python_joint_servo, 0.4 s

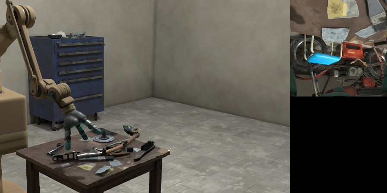R joints 76 55 156 8 59 -76, 211 -624 731, 24 -47 -85, 96 2 26, 133, tips 0 -81 120, 70 40 120, -70 40 120. Torso joints 20. Camera -617 -1948 1262, 65 73 -22, 75 -66 3
arm.servo_j([1.330, 0.966, 2.719, 0.142, 1.030, -1.318])
arm.gripper.move(0.133)
arm.move_thumb(0.000, -0.081, 0.120)
arm.move_index(0.070, 0.040, 0.120)
arm.move_middle(-0.070, 0.040, 0.120)
torso.move(0.020)

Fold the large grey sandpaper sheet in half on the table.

finish()
